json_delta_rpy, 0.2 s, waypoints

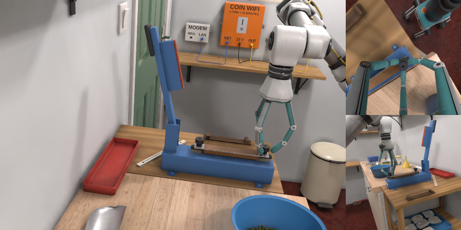R 412 146 95, 0 0 -100, -55 84 0, 28, tips 0 -20 199, 18 11 199, -18 10 200. Camera 439 1080 545, 23 -89 -39, -96 -28 8

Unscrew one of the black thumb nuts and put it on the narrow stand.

{"arm": {"position": {"x": 0.1, "y": 0.2, "z": 0.4}, "rotation": {"roll": 0.0, "pitch": 0.0, "yaw": -39.5}, "thumb": {"thumb_x": 0.0, "thumb_y": -1.0, "thumb_z": 1.0}, "index": {"index_x": 0.1, "index_y": 0.1, "index_z": -0.1}, "middle": {"middle_x": -0.1, "middle_y": 0.0, "middle_z": -0.1}}}
